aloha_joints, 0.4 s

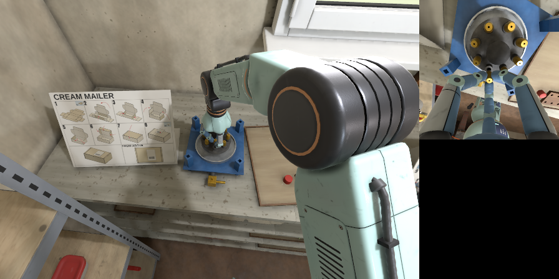R joints -38 39 84 -5 52 125, 447 356 964, 0 0 -100, 11 -99 0, 10, tips 0 -13 146, 11 7 146, -12 7 146. Torso joints 302. Base. Camera 40 234 1545, 56 20 -81, 33 -94 0
[-0.666, 0.678, 1.465, -0.082, 0.916, 2.177, 0.07, 0.000, -0.013, 0.146, 0.011, 0.007, 0.146, -0.012, 0.007, 0.146, 0.302, 0.000, 0.000, 0.000]

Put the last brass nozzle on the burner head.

[-0.672, 0.687, 1.478, -0.105, 0.887, 2.198, 0.00, 0.000, -0.003, 0.141, -0.002, -0.002, 0.138, 0.002, 0.001, 0.139, 0.302, 0.000, 0.000, 0.000]
